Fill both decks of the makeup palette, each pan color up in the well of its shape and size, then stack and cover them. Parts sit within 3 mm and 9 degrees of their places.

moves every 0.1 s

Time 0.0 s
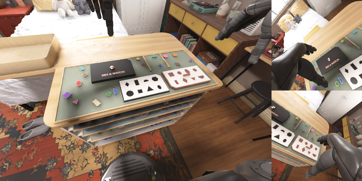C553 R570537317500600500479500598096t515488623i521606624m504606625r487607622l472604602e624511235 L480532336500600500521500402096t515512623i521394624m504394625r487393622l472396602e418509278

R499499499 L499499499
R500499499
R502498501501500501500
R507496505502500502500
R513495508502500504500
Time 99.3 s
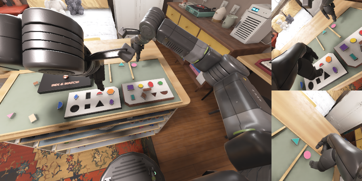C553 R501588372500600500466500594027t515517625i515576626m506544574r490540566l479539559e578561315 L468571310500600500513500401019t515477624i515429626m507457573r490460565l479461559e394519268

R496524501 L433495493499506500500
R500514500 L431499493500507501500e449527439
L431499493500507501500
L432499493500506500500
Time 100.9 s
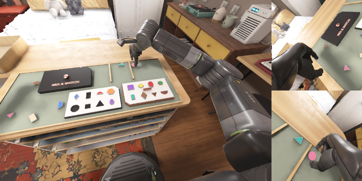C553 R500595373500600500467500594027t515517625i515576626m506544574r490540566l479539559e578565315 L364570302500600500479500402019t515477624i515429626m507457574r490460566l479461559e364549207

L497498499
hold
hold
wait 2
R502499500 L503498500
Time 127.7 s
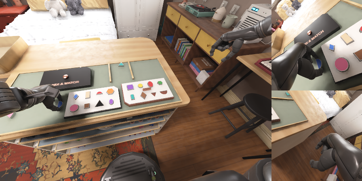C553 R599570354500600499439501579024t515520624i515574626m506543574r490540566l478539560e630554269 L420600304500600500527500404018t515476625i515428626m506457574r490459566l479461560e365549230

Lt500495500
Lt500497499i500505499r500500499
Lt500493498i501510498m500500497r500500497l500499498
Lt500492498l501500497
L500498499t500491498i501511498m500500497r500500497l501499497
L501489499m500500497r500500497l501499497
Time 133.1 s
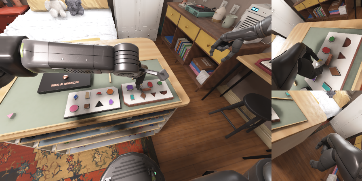C553 R598570354500600499439501579024t515520624i515574626m506543574r490540566l478539560e629554268 L507593327499600500462500407012t515473624i515434625m506457575r490460566l479461560e420535290

hold
hold
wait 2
Lt499497500i500503500
L499498499t500495500i501505500
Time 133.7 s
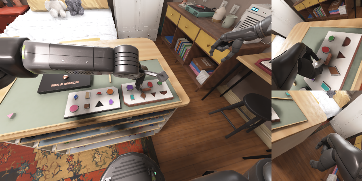C553 R598570354500600499439501579024t515520624i515574626m506543574r490540566l478539560e629554268 L507593327499600500462500407010t515471624i515435626m506457575r490460566l479461560e420536290

Lt500495500i501505500
L500499499t500496500i500505500
Lt500496500i500505500
Lt500496500i501505500
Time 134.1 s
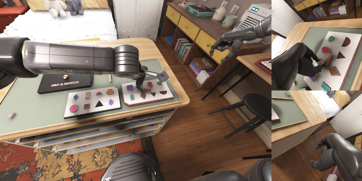C553 R598570354500600499439501579024t515520624i515574626m506543574r490540566l478539560e629554268 L507593327499600500462500407001t515466624i516442626m506457575r490460566l479461560e420536290

Lt500496500i501506500
Lt500499499i500503499
Lt500495498i500506497m500500498r500500499l500500498
Lt501491497i502508496m500500497r500500497l501500497
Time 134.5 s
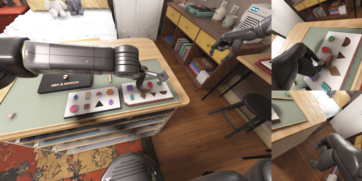C553 R598570354500600499439501579024t515520624i515574626m506543574r490540566l478539560e629554268 L507593327499600500462500407000t515465624i516444625m506457574r490460565l479461559e420536290

L499499499i501508497m500500497
L499497499i501507498m500500497r500500497l501499497
L500491503m500500497r500500497
L501485509m500500497r500500497l500500498
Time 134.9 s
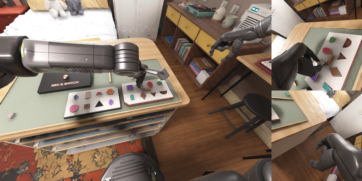C553 R598570354500600499439501579024t515520624i515574626m506543574r490540566l478539560e629554268 L507591329500600500462500407000t515464624i516444625m506457570r490460561l479460555e420535290

L504488523m500500497r500500497l500500498
L507494537
L510500549i501508497m500500497r500499497l500499498e525508508
L511504552e530512509
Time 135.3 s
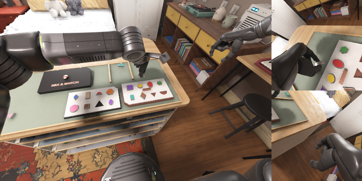C553 R598570354500600499439501579024t515520624i515574626m506543574r490540566l478539560e629554268 L511590345499600499462499407000t515464624i516444625m507456566r490459558l479460553e426536292

L509512545m500500497l500499498e528516508
L506520534r499499498e523524507
L502521518e513526505
L500519506m500499498r500499499l500499499
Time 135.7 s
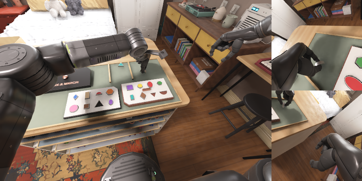C553 R598570353500600499439501579024t515520624i515574626m506543574r490540566l478539560e629554268 L513597357499600499462499407000t515464624i516444625m507456564r490458556l478459551e435545294

L499511500
hold
L500500499501500500500
hold
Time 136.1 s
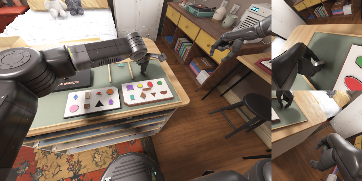C553 R598570353500600499439501579024t515520624i515574626m506543574r490540566l478539560e629554268 L513599358499600500462500407000t515464624i516444625m507455563r490458556l478458551e435547295

hold
Lt501496499i501504499
Lt501500500i500500501
L499498498t500501500i500499500
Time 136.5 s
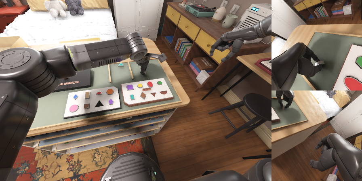C553 R598570354500600499439501579024t515520624i515574626m506543574r490540566l478539560e629554268 L514599358499600500462500407001t515465624i516442626m507455563r490458556l478458551e436547295

Lt500502500i500499499
L499499499t500502500i500498499
Lt500503500i499497500
Lt500508500i499491500m500501504r500500503l500501503
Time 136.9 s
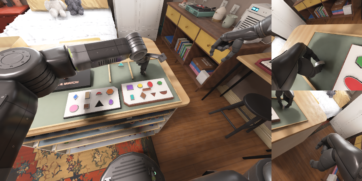C553 R598570353500600499439501579024t515520624i515574626m506543574r490540566l478539560e629554268 L513599358499600500462500407005t515468624i516440625m507455563r490458556l478458551e435547295

Lt500508500i499490500r500501504
Lm500501507r500502507l501502506
Lm500500505l500501503
Lr500500504l500500503
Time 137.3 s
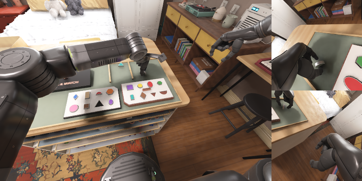C553 R598570353500600499439501579024t515520624i515574626m506543574r490540566l478539560e629554268 L513599358499600500462500407016t515475624i515431625m507457570r490460563l478460556e435547295

Lm500500502r500500502l500500502
Lm499500502r500500502
L499498499m499500502
L499498498m500500502l500501501
L498498497m500500502
L497498495500500499500
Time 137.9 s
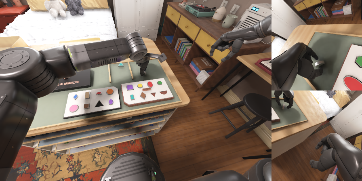C553 R598570353500600499439501579024t515520624i515574626m506543574r490540566l478539560e629554268 L513599357499600500462500407016t515475624i515430625m506457573r490460566l478461559e435547295

L497497494l501500501
L497496493
L496496491
L496496491
